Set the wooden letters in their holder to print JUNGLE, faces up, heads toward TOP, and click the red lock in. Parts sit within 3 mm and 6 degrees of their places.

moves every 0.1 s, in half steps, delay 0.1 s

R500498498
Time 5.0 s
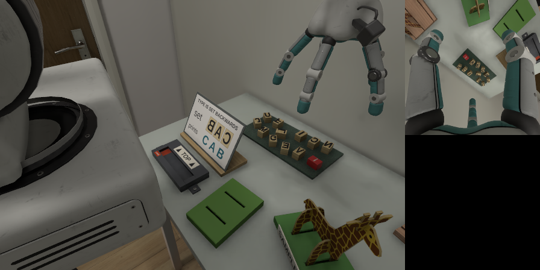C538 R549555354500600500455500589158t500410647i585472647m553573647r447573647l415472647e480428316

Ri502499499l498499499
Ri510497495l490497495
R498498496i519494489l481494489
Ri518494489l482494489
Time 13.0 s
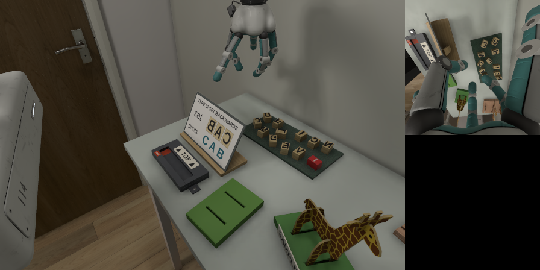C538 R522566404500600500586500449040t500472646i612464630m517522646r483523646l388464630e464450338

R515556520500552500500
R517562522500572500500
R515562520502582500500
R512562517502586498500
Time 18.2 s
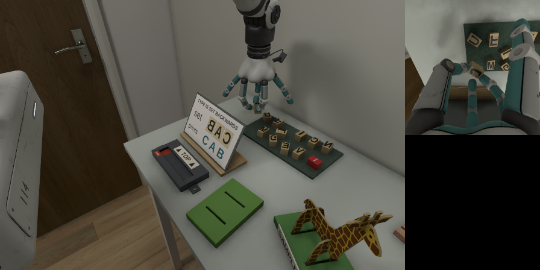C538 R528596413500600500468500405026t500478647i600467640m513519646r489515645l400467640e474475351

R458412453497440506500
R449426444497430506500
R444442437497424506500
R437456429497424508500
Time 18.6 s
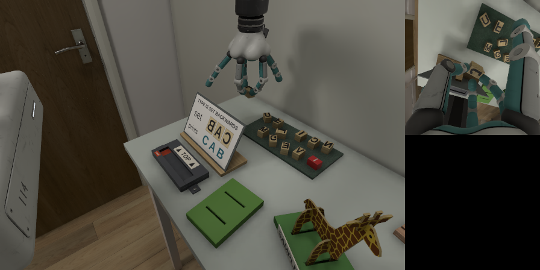C538 R519579403497600498514498401026t500478647i600467640m513519646r489515645l400467640e467457343

R432468426499424510500
R430484424499424510500
R430496422499424510500
R430508422499424510500
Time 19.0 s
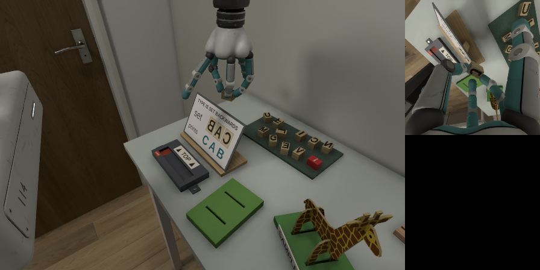C538 R504573387493600494566500425026t500478647i600467640m513519646r489515645l400467640e459444334

R432520424501424510500
R436534427503426512500t500504498m500495498
R439546433504426514500
R446562440504426514500
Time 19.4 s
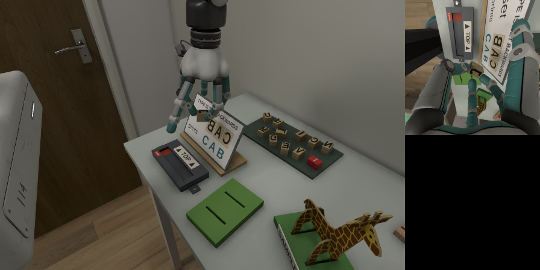C538 R489579371489599491596508473026t500478646i600467640m513519646r489515645l400467640e454437328

R453574449503432512500
R465580462503448508500t500503499m497495498
R476578473503466506500
R488564483500484504500
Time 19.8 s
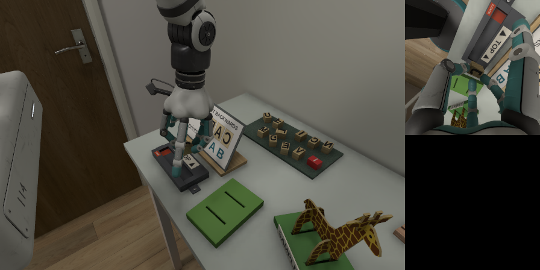C538 R480596362486598488597516518026t500478646i600467640m514519647r489515645l400467640e457442333

R495546491
R498526496
R498510496
R500502498
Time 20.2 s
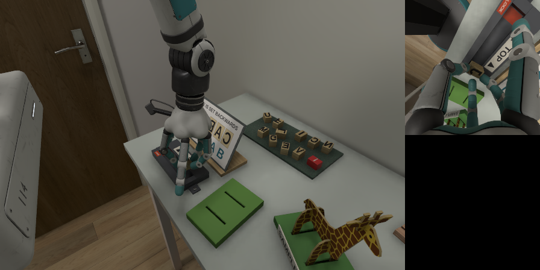C538 R479605360486598487596517522026t500478647i600467640m513519647r489515645l400467640e462449338

hold
R500498498
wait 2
R498498496
R495500495498502498500
R495510495
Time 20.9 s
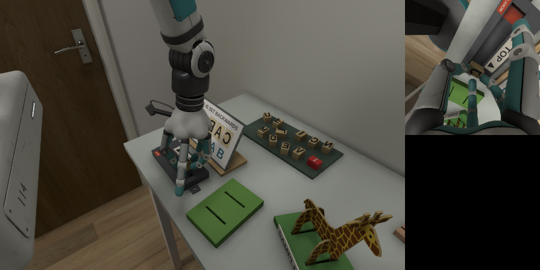C538 R479605360486598487596517522026t500478647i600467640m513519647r489515645l400467640e463449338

R497518494498502500500
R500518496
R502514498
R502506500502500498500
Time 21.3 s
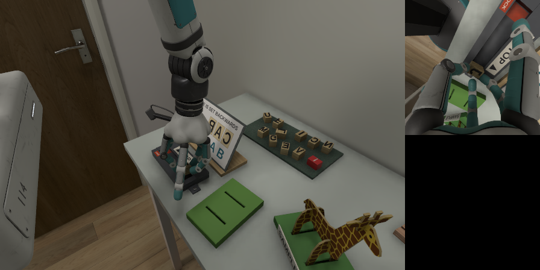C538 R478608359486598486596517520026t500478647i600467640m513519647r489515645l400467640e464452340

R502500500503500496500
R500502496508500487500
R495506491513500478500m498496498
R495506489514500480500
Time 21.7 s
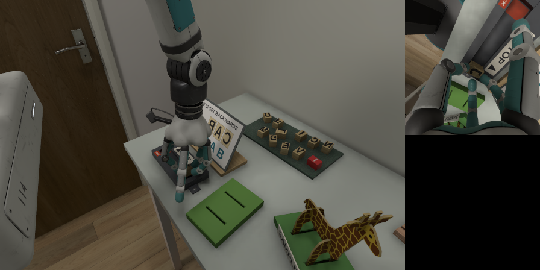C538 R479610360490599489597512520026t500478647i600467640m513519647r489515645l400467640e463452341

R497504490509500489500
R499502492503500496500
R499500494502500498500
hold
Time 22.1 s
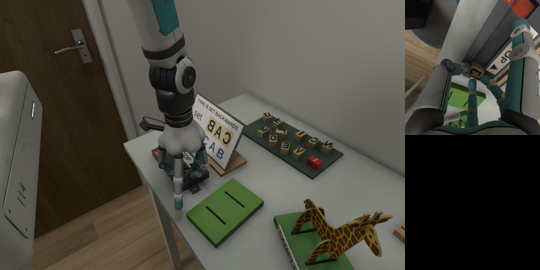C538 R479611358500600495598501521026t500478647i600467640m513519646r489515645l400467640e462450340

hold
Rt500503499m498497499
Rt500501500m499499500
Rt500499500m501500500
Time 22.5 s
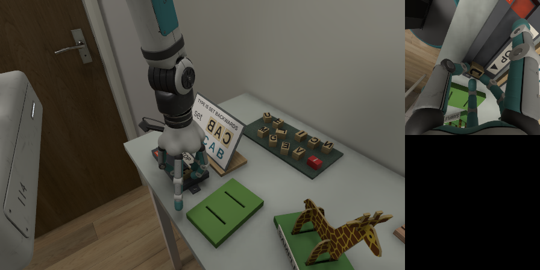C538 R479611358501600496598500521027t500478647i600467640m513520647r489515645l400467640e462450340

Rm501500500r499501500
Rt500499499m501501499
Rt500499499r499502500
Rt500497500m502503500r498503500
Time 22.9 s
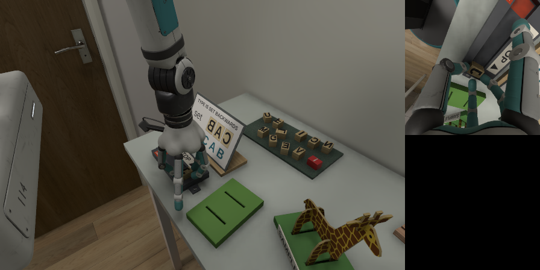C538 R479611358501600496598500521029t500477646i600467640m514520647r489515645l400467640e462450340

Rt500496500r497504500
Ri506498496r497504501l494498496
Rt500498500i509497493r497504501l491497493
R500496498i509497493r498503501l491497493
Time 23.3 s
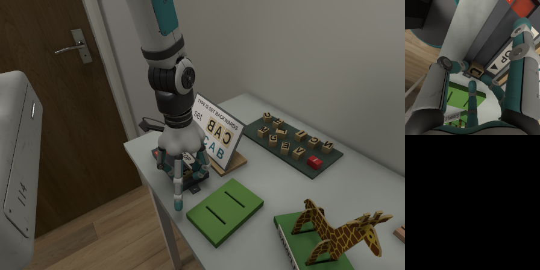C538 R479611358501600496598500521037t500473646i603466638m516523647r486519645l397466638e462450340

R500486498
R500472498
R502450502i504499496r499501501l496499496
R509428507500496500500i503499497l497499497
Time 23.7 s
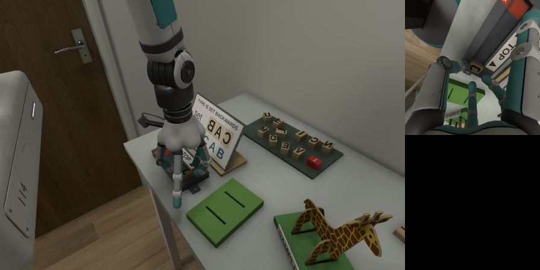C538 R479607358501600496598500521039t500472646i609464632m516523647r484521646l391464632e460448339

R525412523500486500500i503499497l497499497
R545404541500478502500
R562414559500468502500i504499496l496499496
R573432569500460502500
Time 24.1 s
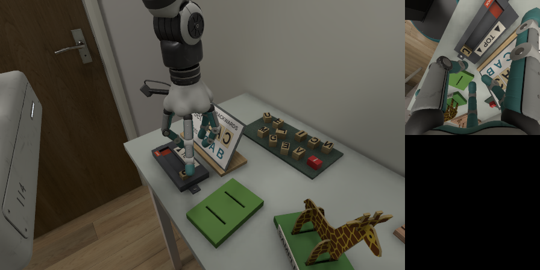C538 R486588365501600496594501533040t500472646i610464632m516523647r484522647l390464632e453438329

R580450579500458502500
R585464582502460502500
R587478582502460502500
R589490582502458500500l496499496
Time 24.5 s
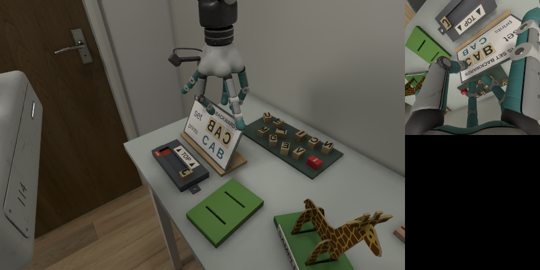C538 R504578383500600497580502561040t500472646i610464632m516523647r484522647l390464632e457440331

R589502584502458500500
R587514582502458500500
R585528580504458500500i504499496l497499497
R582542578504460500500
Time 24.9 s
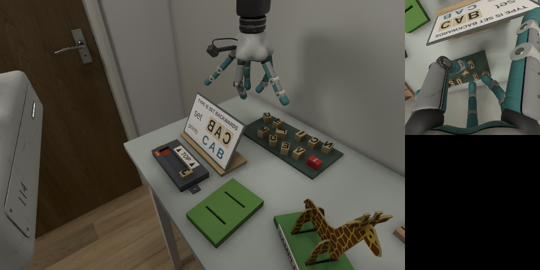C538 R524580402499600498556502583040t500472646i610464632m516523647r484522647l389464631e467455341

R573556569502462500500
R564570561504464498500i503499497
R548578544504474498500
R532580530502484498500
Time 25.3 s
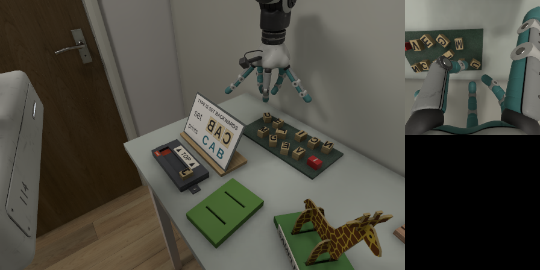C538 R539594417499600499531501595040t500472646i611464631m516523647r484522647l388464630e477480351

R518566516
R507550505
R502528500
R500512498
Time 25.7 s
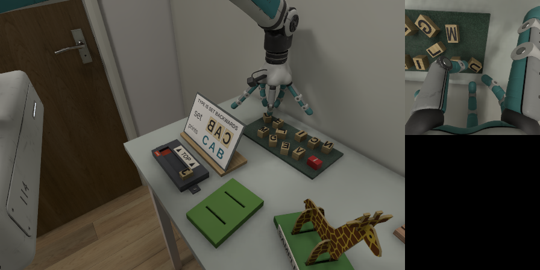C538 R543607420500600499526501596040t500472646i612464630m516523647r484522647l388464630e480499354

R500500498502500500500
hold
hold
hold
R498506498
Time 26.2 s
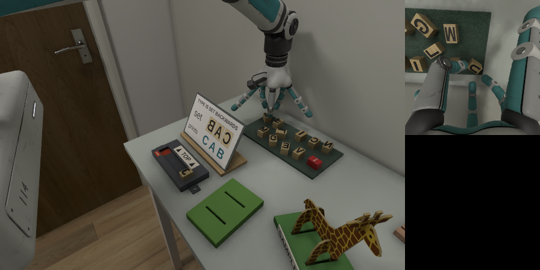C538 R543608421500600499526501597040t500472646i612464630m516523647r484522647l388464630e480500354

R498514498
R498520498500502500500
R500520498
R500512498
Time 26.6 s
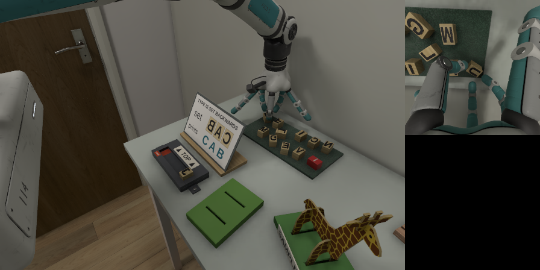C538 R543612421500600499527501596040t500472646i612464630m516523647r484522647l388464630e480503354

R498506496
hold
R500498496
Rt500501500i501499499m499498500r501498500l499499499
Rt500505500m497495500r503496500
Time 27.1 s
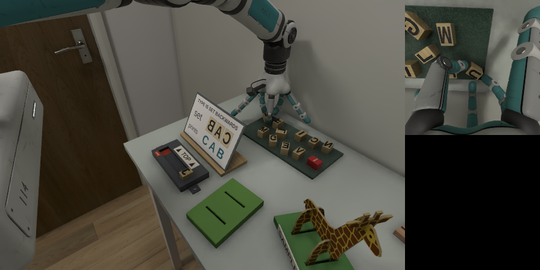C538 R543614421500600499527501596040t500472646i612464630m516523647r484522647l388464630e480505354

hold
Rt500505500i501500499m497495500r503496500l499500499
Rt500501499m499498499r502498499
Rt500503498i498501502m498497498r502497498l502501502
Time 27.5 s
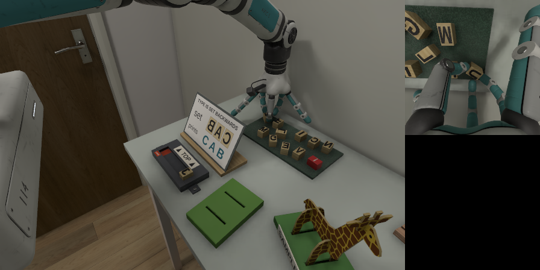C538 R543614421500600499527501596030t500477647i612463630m514519647r487518647l388463630e480505354

Ri497501503l503501503
R498492498t500504499i496501503m498496498r502498499l504501503
R498482498i496501503l504501503
R498470496r501499500
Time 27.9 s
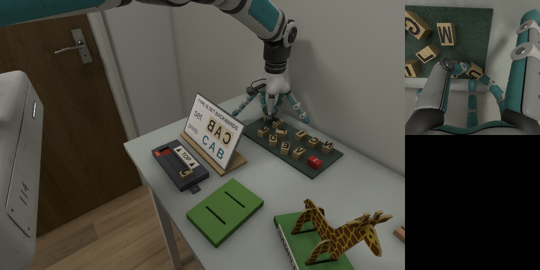C538 R543613421500600499527501596027t500477646i608465634m513519646r489516645l392465634e480505354

R497464494i495502503l505502503
R500468496i495502504l505502504
R500478496i495502504l505502504
R500484498
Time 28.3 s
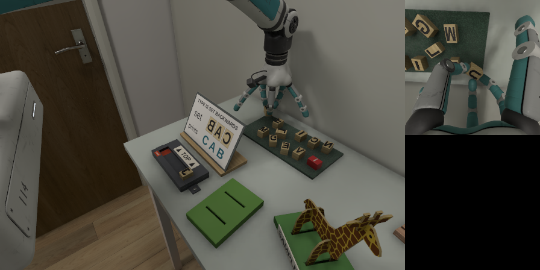C538 R543607421500600499527501596027t500478646i603467637m513519646r489515645l397467637e480499354

R498490498
hold
hold
hold
R500488496
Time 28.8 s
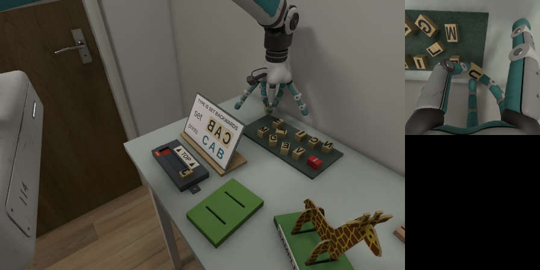C538 R543605421500600499527501596027t500478646i600467639m513519646r489515645l400467639e480498354

R497472494
R489442489500502500500
R478416483500506500500
R458404469498516502500
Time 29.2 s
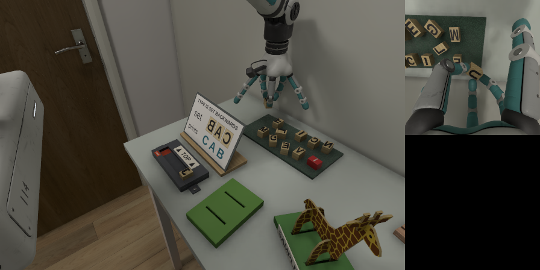C538 R541597420500600499528501596026t500478646i600467639m513519646r489515645l400467639e479492353

R440410455497528504500
R427424447495534505500
R418438440495536505500
R409456435493536505500
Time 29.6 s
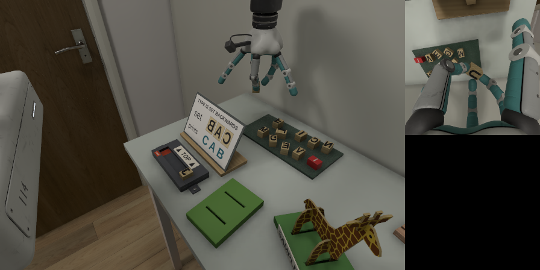C538 R528579410498600497548503588026t500478646i600467639m513519646r489515645l400467639e472467347

R402470430493538505500
R402484430492538503500
R402494430492536503500
R402508430493536505500
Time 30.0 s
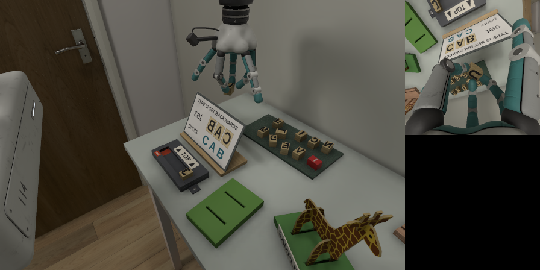C538 R507574395494600494570508571026t500478646i600467639m513519646r489515645l400467639e461448339

R404520429493538505500
R407536431490538503500
R411548437490536501500
R422564443492534501500
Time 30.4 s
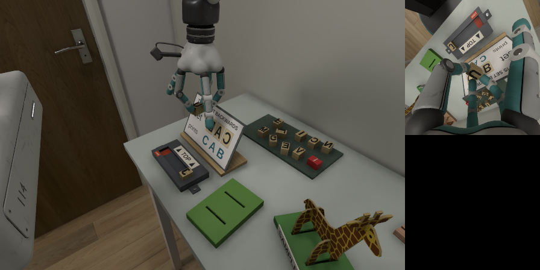C538 R484581379490599489588514545026t500478646i600468639m513519646r489515645l400467639e452440334

R433576452494530501500
R451582464494522503500
R468578474496512502500
R484564486500506500500
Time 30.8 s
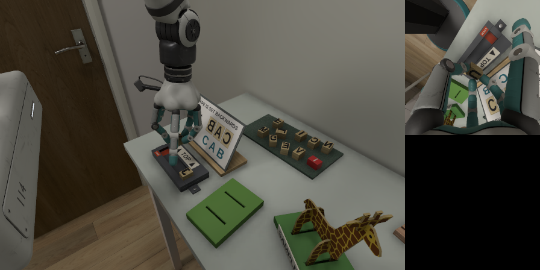C538 R473599371487598487595516528026t500478646i600468639m513519646r489515645l400467639e455446341

R491544493
R495524495
R500510496
hold
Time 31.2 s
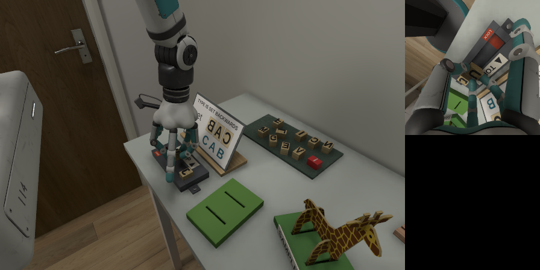C538 R471606370487598488595516527026t500478646i600468639m513519646r489515645l400467639e457450344

R500498498
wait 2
R500510498
R500520496
R500520496
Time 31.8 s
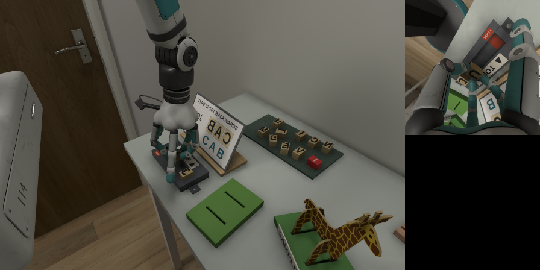C538 R472607370487598488595516527026t500478646i600468639m513519646r489515645l400467639e457451345

R500512498
R502506500
R502502500501498496500
R500502496508498487500
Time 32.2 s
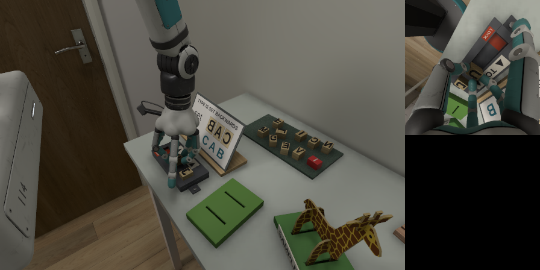C538 R472610370487598488595516527026t500478646i600468639m513519646r489515645l400467639e459454347

R495504493515500478500t500504498m500496499
R495506491514502480500
R497504492509500489500t500504498i500500499m500497499l500500499
R499502494505500495500t500503499i501500499m499497499l499500499
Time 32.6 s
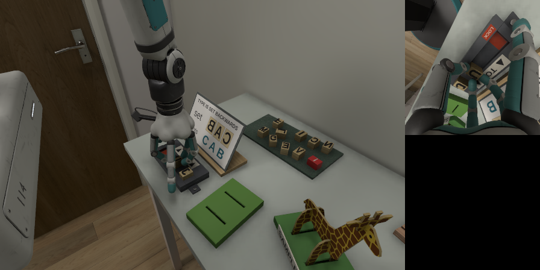C538 R472612370499600495596502528027t500478646i600468639m514518647r489515645l400467639e456452346

R500500496502500498500
hold
hold
Rt500502499m499497499
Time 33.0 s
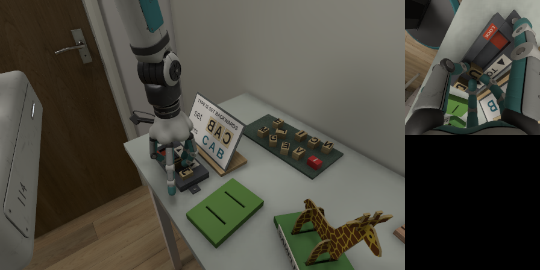C538 R472612369502600497596499528027t500478646i601467638m514519647r489515645l399467638e456452347

Rt500501500m500499500
Rt500499500m500501500
Rr499501500
Rt500499500m501501500
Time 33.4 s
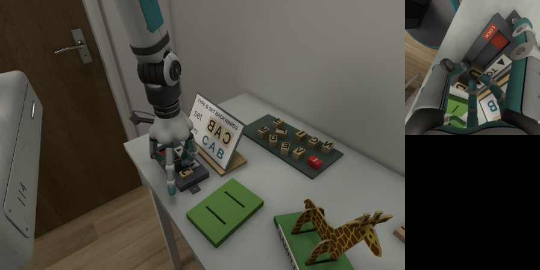C538 R472612369502600497596499528028t500477647i601467638m514519647r489515645l399467638e456452347

Rt500499500m501501500r499502500
Rt500498500m502502500r498502500
hold
Ri504499497r498503501l496499497
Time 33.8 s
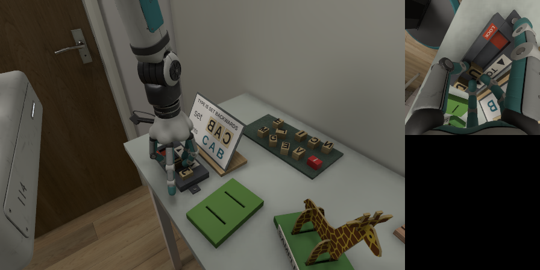C538 R472612369502600497596499528032t500475647i601467638m515521647r488517645l399467638e456452347

Ri508497494r498503501l492497494
R498496498i509497493m500500499r498503501l491497493
R498486498i507497494l493497494
R500472498i505498496l495498496
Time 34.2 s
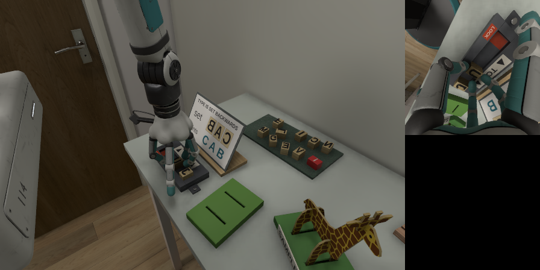C538 R472612369502600497596499528035t500474647i609465633m516521647r486520646l391465633e455452346

R504450498
R512428499t500498500m501501500r498502500
R534408502500494500500
R557398505500488500500
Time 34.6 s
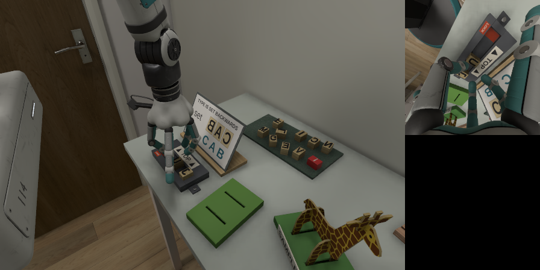C538 R474599370502600497596499529037t500473647i613463629m516522646r484521646l387463629e452444340

R580404508500484502500
R596420510500480502500
R610440512500478500500
R617454514500478500500
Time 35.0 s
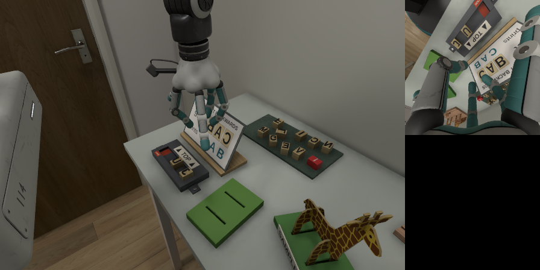C538 R496579373501600498590500544039t500472647i612463629m517522646r483522646l388463629e453436326

R621468513500478500500
R623478513500478500500
R625490513500478500500
R625500513500478500500
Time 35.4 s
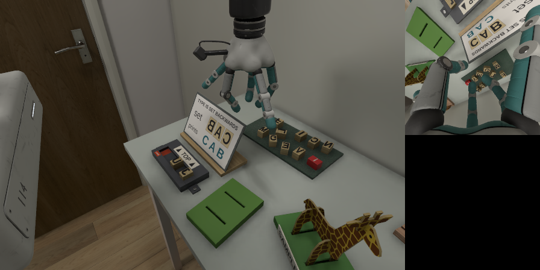C538 R519574376500600498583501557040t500472647i612463630m517522646r483522646l388463629e461441327

R623512513500478500500
R623524513502478498500
R619538513502480498500
R612550512502480498500
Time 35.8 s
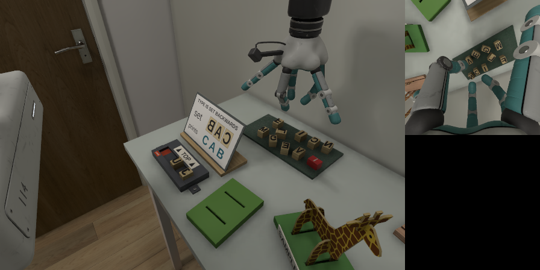C538 R547578379500600499572501570040t500472647i612463630m517522646r483522646l388463629e476455330

R600568512502480498500
R586580509502482500500
R563586506502488498500
R541584505502494498500
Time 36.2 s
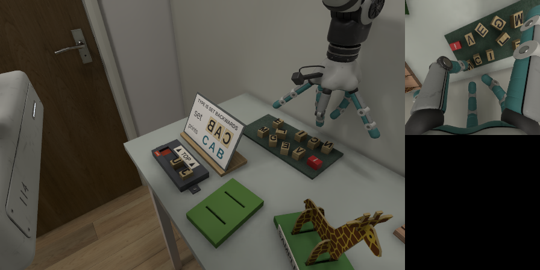C538 R568594382499600499561502579040t500472647i612463630m517522646r483522646l388463629e491480334

R519568504
R506550501
R502526500502500498500
R500512498
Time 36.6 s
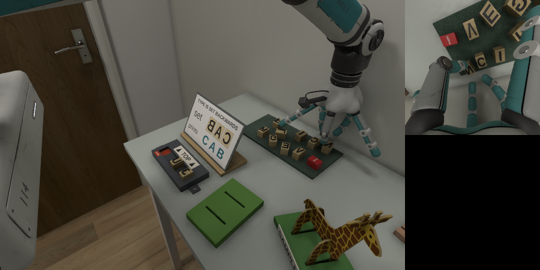C538 R572608382499600499560501580040t500472647i612463630m517522646r483522646l388463629e495497335

hold
hold
hold
R498506496
R500514496500502500500
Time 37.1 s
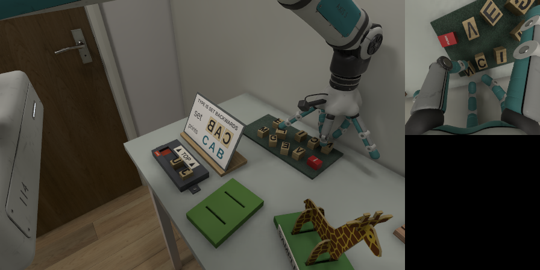C538 R572608383500600500560500580040t500472647i612463630m517522646r483522646l388463629e495499335

R500518496
R500518496
R498514496
R498508498
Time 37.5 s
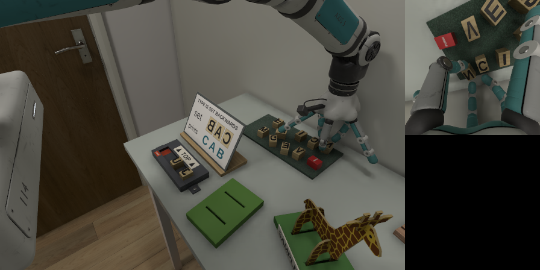C538 R573612382500600499560501580040t500472647i612463630m517522646r483522646l388463629e495502335

R500500498
hold
hold
Rt500504500m498498500r502498500
Rt500505500m497497500r503497500
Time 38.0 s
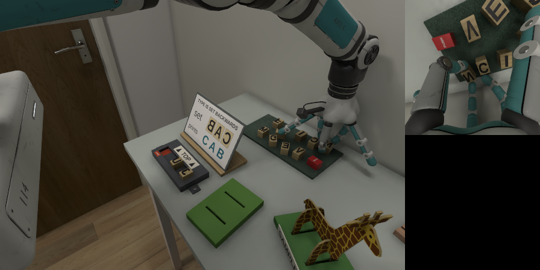C538 R573614382500600500560501580039t500472647i612463630m517522646r483522646l388463629e495503335

Rt500505500m497497500
Rt500504500m497496500r502497500
Rt500501500r501499500
Rt500503498m499499499r501498499
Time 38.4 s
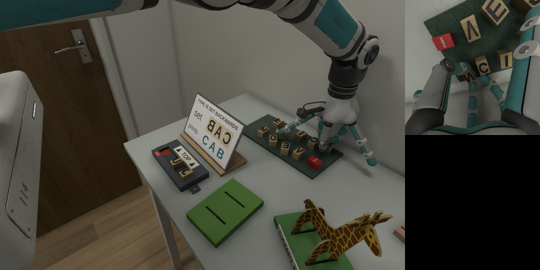C538 R573614382500600500560501580032t500477647i612463630m514519646r486520646l388463629e495503335

Rt500504498i497501503m500499499l503501503
Rt500505498i495502504m499498499r502496498l505502504
R498494498i495502505r503496498l505502505
R498488496t500503499i496501504l504501504
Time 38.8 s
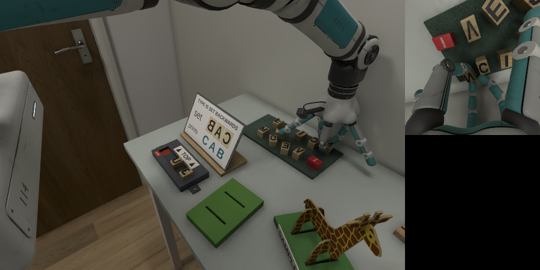C538 R573614382500600500560501580029t500479646i610464632m513517646r486520646l390464632e495503335

R500478496i495502504r503495498l505502504
R500466498i497501502l503501502
R498464498
R498472496
